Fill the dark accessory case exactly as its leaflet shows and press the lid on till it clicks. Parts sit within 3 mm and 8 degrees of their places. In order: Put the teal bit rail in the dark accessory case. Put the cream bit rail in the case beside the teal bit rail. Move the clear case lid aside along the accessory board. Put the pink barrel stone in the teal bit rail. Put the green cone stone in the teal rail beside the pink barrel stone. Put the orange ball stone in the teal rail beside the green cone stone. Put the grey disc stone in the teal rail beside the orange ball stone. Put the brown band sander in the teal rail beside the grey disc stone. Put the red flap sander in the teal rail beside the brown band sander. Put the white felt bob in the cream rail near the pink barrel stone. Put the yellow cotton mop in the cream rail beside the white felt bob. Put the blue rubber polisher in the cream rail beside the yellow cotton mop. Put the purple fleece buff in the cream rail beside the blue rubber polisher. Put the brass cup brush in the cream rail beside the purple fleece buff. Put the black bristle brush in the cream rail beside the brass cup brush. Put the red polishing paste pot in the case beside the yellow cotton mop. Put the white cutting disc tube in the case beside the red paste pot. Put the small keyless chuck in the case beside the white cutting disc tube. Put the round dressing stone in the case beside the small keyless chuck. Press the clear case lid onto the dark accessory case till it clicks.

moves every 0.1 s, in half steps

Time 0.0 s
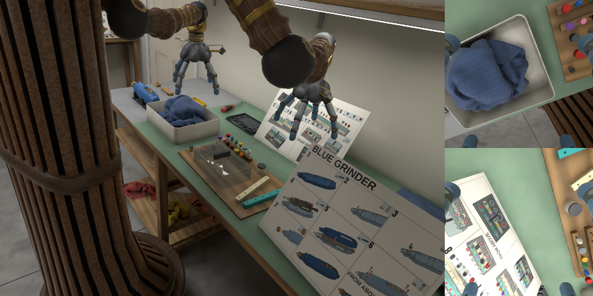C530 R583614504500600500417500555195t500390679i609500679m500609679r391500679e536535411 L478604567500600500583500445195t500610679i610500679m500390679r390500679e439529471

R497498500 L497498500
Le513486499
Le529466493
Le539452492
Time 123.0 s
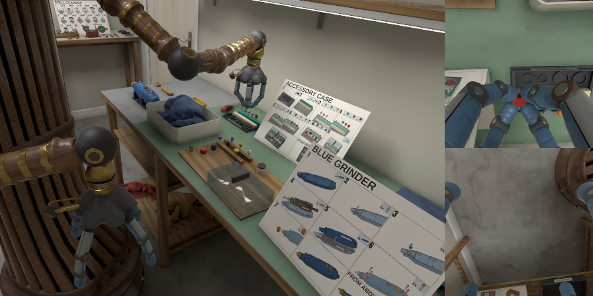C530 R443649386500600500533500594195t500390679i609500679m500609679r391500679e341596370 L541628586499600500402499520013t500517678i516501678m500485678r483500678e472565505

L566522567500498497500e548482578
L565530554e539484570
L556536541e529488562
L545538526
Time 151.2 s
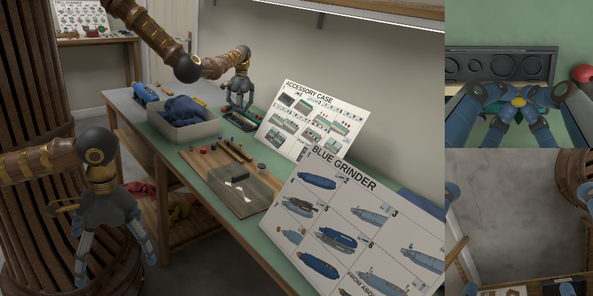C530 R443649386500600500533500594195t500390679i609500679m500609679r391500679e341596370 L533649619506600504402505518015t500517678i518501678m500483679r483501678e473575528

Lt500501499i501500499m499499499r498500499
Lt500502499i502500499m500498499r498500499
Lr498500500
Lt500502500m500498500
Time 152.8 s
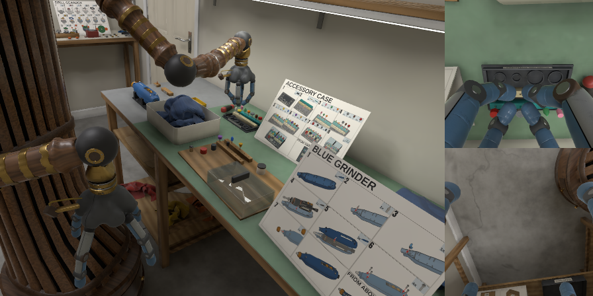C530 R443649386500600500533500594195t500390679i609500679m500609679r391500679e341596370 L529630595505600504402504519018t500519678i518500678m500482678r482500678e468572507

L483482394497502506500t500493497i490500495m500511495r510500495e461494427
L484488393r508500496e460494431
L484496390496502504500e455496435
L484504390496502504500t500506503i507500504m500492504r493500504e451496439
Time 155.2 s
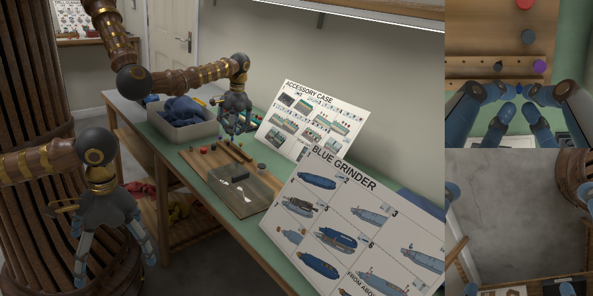C530 R443649386500600500533500594195t500390679i609500679m500609679r391500679e341596370 L521642540500600500402500522018t500519679i519500678m500481679r481500678e439575477

L500510503
L498520504
L497526503e500502503
L499526501
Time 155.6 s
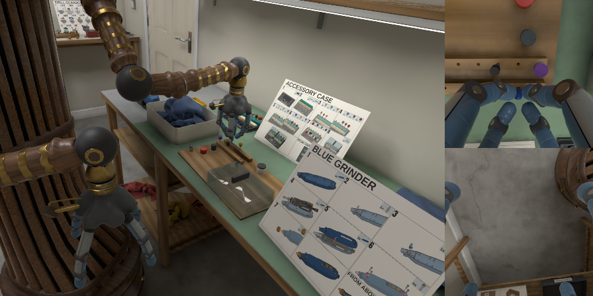C530 R443649386500600500533500594195t500390679i609500679m500609679r391500679e341596370 L521646540500600500402500522018t500519679i519500678m500481679r481500678e438576477

L500520500
L499514501
L499506501
hold
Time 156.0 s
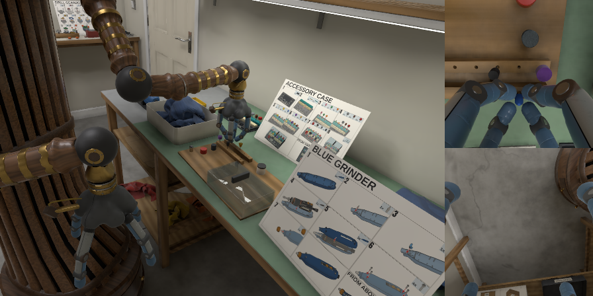C530 R443649386500600500533500594195t500390679i609500679m500609679r391500679e341596370 L521649540500600500402500522018t500519679i519500678m500481679r481500678e438576478

Lt500497500i498500500m500503500r502500500
Lt500495500i496500500m500505500r504500500
Lt500495500m500505500
Lt500495500i496500500m500506500r504500500
Lt500495500i496500500m500506500r504500500
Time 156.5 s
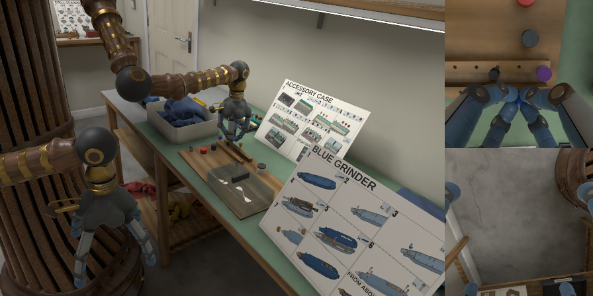C530 R443649386500600500533500594195t500390679i609500679m500609679r391500679e341596370 L521649540500600500402500522009t500514679i515500679m500485680r485500679e438576478

Lt500501500i495500500m500501499r502500500
Lt500497498i497500498m500505497r503500498
Lt500494496i493500495m500510494r508499495
Lt500490495i490500493m500514492r512499493
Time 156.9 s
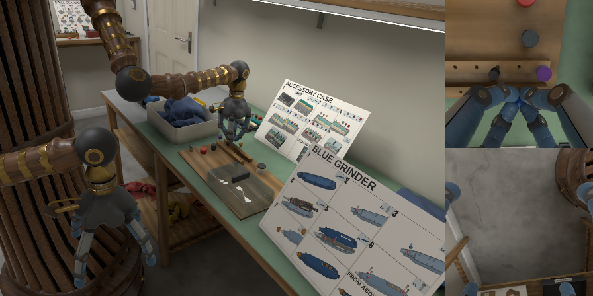C530 R443649386500600500533500594195t500390679i609500679m500609679r391500679e341596370 L521649540500600500402500522009t500514679i514500679m500486680r485501679e438576478

hold
hold
Lr511500494
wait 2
L498480504
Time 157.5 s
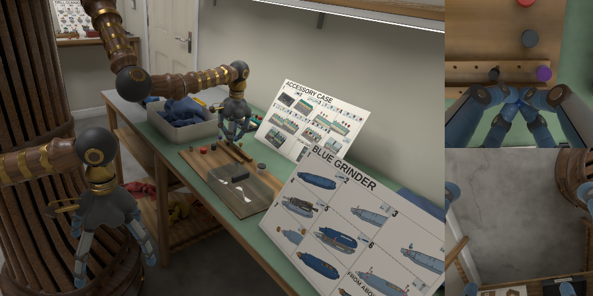C530 R443649386500600500533500594195t500390679i609500679m500609679r391500679e341596370 L521649540500600500402500522007t500513679i513500678m500487679r486500678e438576478

L500460506
L502448517
L505446533
L511448560e550482520
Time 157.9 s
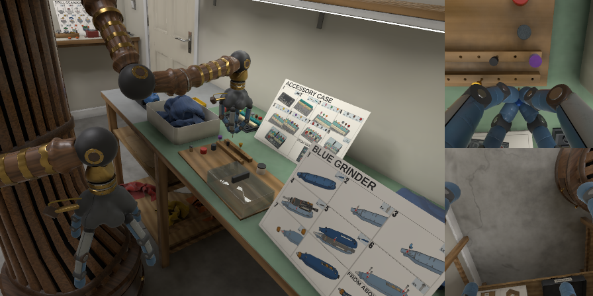C530 R443649386500600500533500594195t500390679i609500679m500609679r391500679e341596370 L522639543501600500402501522007t500513679i513500678m500487679r486500678e441574478

L516454583500498500500e565482536
L518464597e570488550
L522472602500498500500e568492560
L521480604e567492566
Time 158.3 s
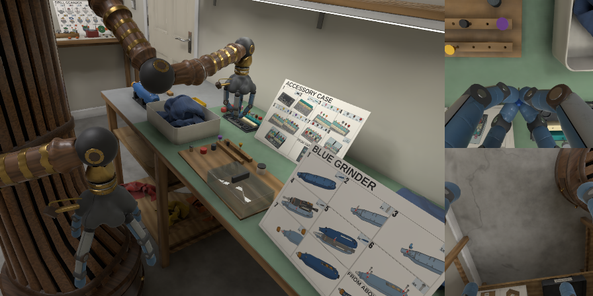C530 R443649386500600500533500594195t500390679i609500679m500609679r391500679e341596370 L527631563500600500402500521007t500513679i513500678m500487679r486500678e456571488

L520486606500498500500e563490570
L519494607e558492574
L520502609e554494578
L520512606501498499500e548496580
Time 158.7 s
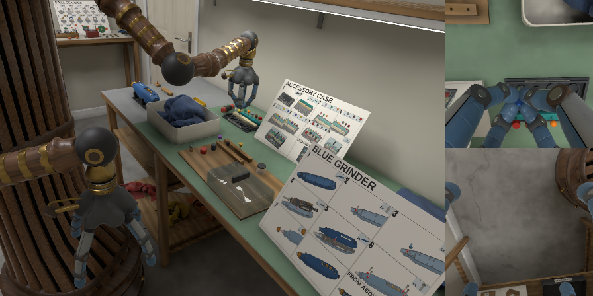C530 R443649386500600500533500594195t500390679i609500679m500609679r391500679e341596370 L531629586499600499402499520007t500513679i513500678m500487679r486500678e469569504

L522518602e543494580
L519524593e533496575
L516530580e525500569
L511536563e514504555
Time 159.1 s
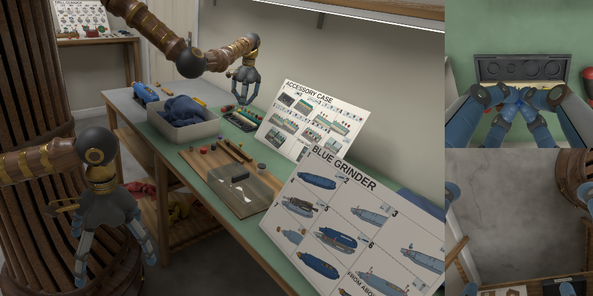C530 R443649386500600500533500594195t500390679i609500679m500609679r391500679e341596370 L535634605499600499402499519007t500513679i513500678m500487679r486500678e477568522

L508540544
L504536523
L501530507
L499518501
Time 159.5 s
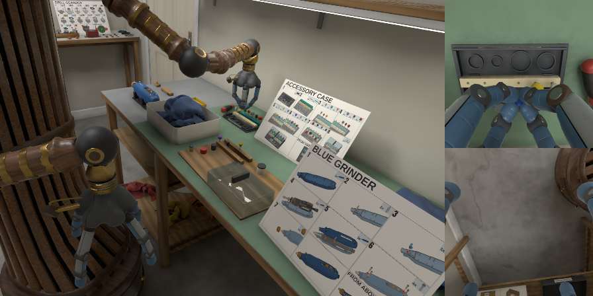C530 R443649386500600500533500594195t500390679i609500679m500609679r391500679e341596370 L537643613499600500402500519007t500513679i513500678m500487679r486500678e478570528

hold
hold
hold
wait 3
L499498499
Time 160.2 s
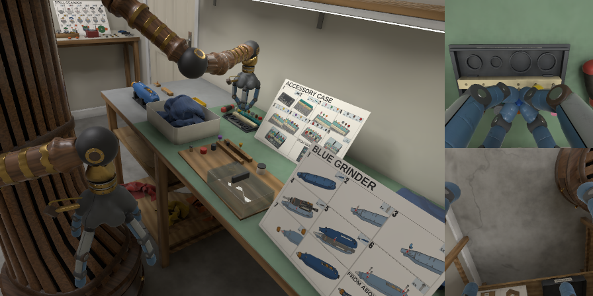C530 R443649386500600500533500594195t500390679i609500679m500609679r391500679e341596370 L537643613500600500402500519007t500513679i513500678m500487679r486500678e477570528

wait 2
L497498500
hold
L499500501
L499504501
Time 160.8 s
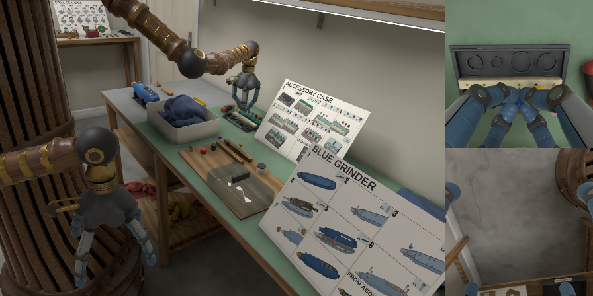C530 R443649386500600500533500594195t500390679i609500679m500609679r391500679e341596370 L537644613500600500402500519007t500513679i513500678m500487679r486500678e477571528

L499508501
L499508501
L499508501
L499508499t500491495i490499495m499513493r511501494
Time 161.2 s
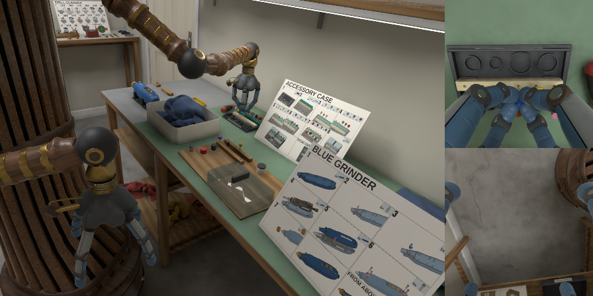C530 R443649386500600500533500594195t500390679i609500679m500609679r391500679e341596370 L537645613500600500402500519007t500513679i513500678m500487679r486500678e477571529

L499508499
L499508499
L499508501
L499508501
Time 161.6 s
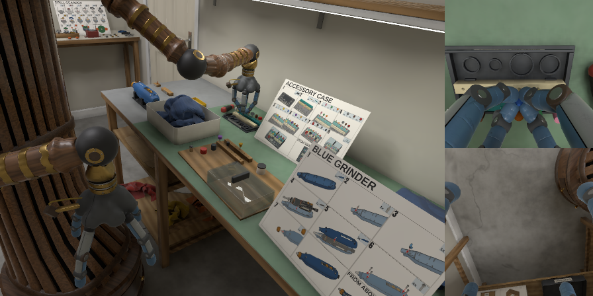C530 R443649386500600500533500594195t500390679i609500679m500609679r391500679e341596370 L538648613500600500402500519007t500513679i513500678m500487679r486501678e476572529

L497508500
L497508500
L497506500
hold
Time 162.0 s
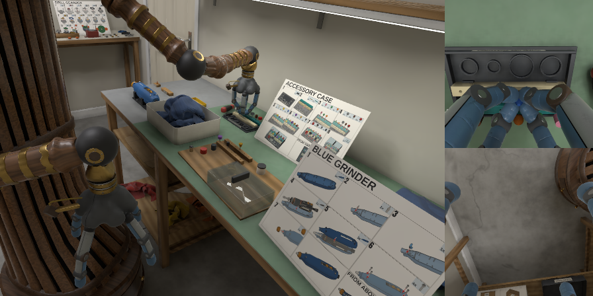C530 R443649386500600500533500594195t500390679i609500679m500609679r391500679e341596370 L537650613500600500402500519007t500513679i513500678m500487679r486501678e476573529

hold
hold
Lt500496497i495500497m500507496r506500497
Lt500499500i499500500m500501500r501500500
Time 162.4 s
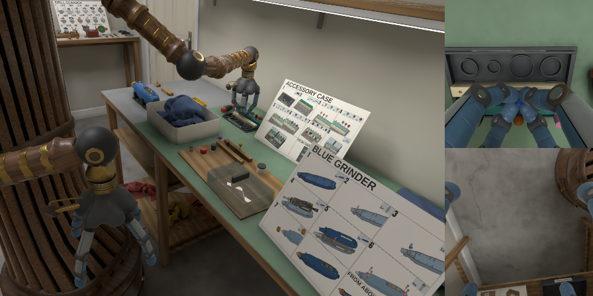C530 R443649386500600500533500594195t500390679i609500679m500609679r391500679e341596370 L537650613500600500402500519007t500514679i513500678m500486679r486501679e476573529

Lt500501500i501500500m500499500r499500500
Lt500501500i502500500m500498500r498500500
Lt500502499i502500499m500498499r498500499
Lt500503499i503500499m500497499r497500499
Lt500503500i502500500
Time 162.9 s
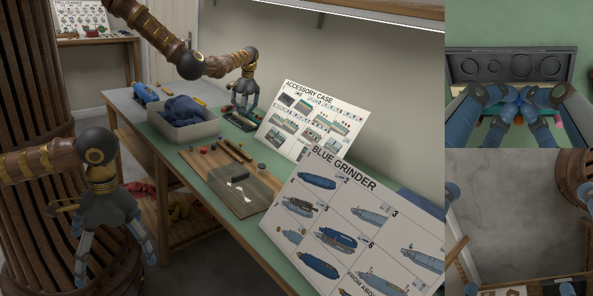C530 R443649386500600500533500594195t500390679i609500679m500609679r391500679e341596370 L537650613500600500402500519012t500516679i515500678m500484679r484501678e476573529

Lm500497500r499500500
L499496501t500503500i504500501m500496500r497500501
L499490501t500503500
L499478499m500498500e509488495
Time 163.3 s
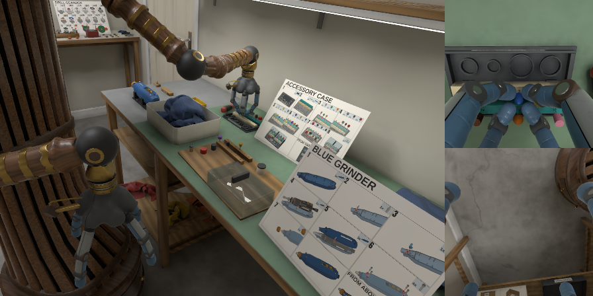C530 R443649386500600500533500594195t500390679i609500679m500609679r391500679e341596370 L537649613500600500402500519019t500519679i519500679m500480679r481501678e476573529

L497464497e510484491
L492452485t500502500i502500500m500498500r497499500e505486479
L486444467i502500500e498488462
L477444445e487494444
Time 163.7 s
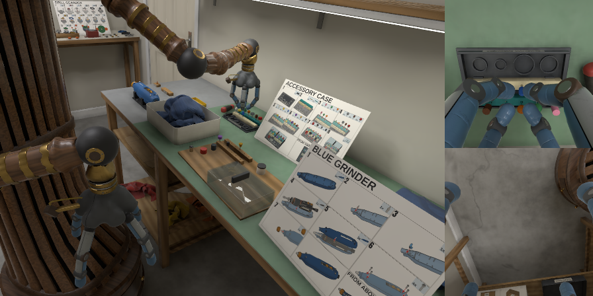C530 R443649386500600500533500594195t500390679i609500679m500609679r391500679e341596370 L537641611500600500402500519023t500522679i521500679m500478679r479500679e477570524

L469450423r499500500e475500428
L464460409e465506419
L461468403e456506418
L458474403499502501500e452506420
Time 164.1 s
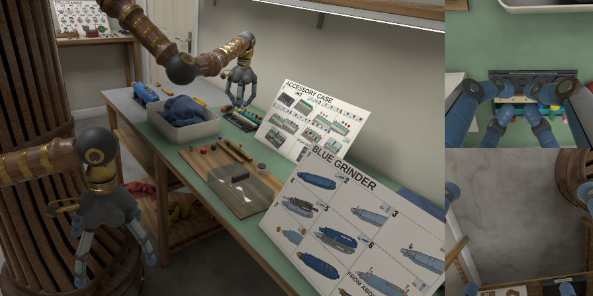C530 R443649386500600500533500594195t500390679i609500679m500609679r391500679e341596370 L529630591501600501402501519025t500522679i522500679m500477679r477500679e469571506

L457478401e447506421
L457488401e446500422
L457496401e451476412
L457504401497502503500e446472414
